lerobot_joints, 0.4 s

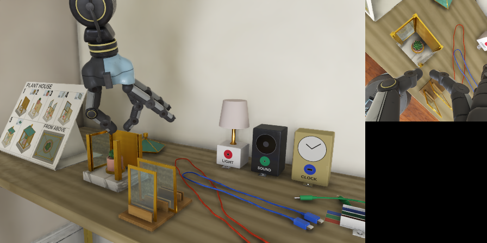R joints 35 60 28 124 39 -22 -5, 632 -63 181, 32 5 -95, 52 -84 13, 14, tips 0 -20 176, 30 125 157, 0 18 178, -30 125 157. Torso joints 810. Camera 66 -447 318, 92 35 -19, 36 -93 0
{"j1.pos": 34.6, "j2.pos": 60.2, "j3.pos": 27.9, "j4.pos": 123.6, "j5.pos": 39.4, "j6.pos": -22.4, "j7.pos": -5.4, "grip.pos": 9, "thumb_x.pos": 0.0, "thumb_y.pos": -20.0, "thumb_z.pos": 175.6, "index_x.pos": 30.3, "index_y.pos": 124.5, "index_z.pos": 157.1, "middle_x.pos": 0.0, "middle_y.pos": 17.6, "middle_z.pos": 177.6, "ring_x.pos": -30.3, "ring_y.pos": 124.5, "ring_z.pos": 157.1, "t1.pos": 809.5}

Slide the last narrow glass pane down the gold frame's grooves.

{"j1.pos": 42.1, "j2.pos": 60.2, "j3.pos": 26.2, "j4.pos": 124.9, "j5.pos": 25.2, "j6.pos": -15.3, "j7.pos": -15.0, "grip.pos": 9, "thumb_x.pos": 0.0, "thumb_y.pos": -20.2, "thumb_z.pos": 175.5, "index_x.pos": 30.3, "index_y.pos": 124.9, "index_z.pos": 157.3, "middle_x.pos": 0.0, "middle_y.pos": 17.8, "middle_z.pos": 177.6, "ring_x.pos": -30.3, "ring_y.pos": 124.9, "ring_z.pos": 157.3, "t1.pos": 809.6}
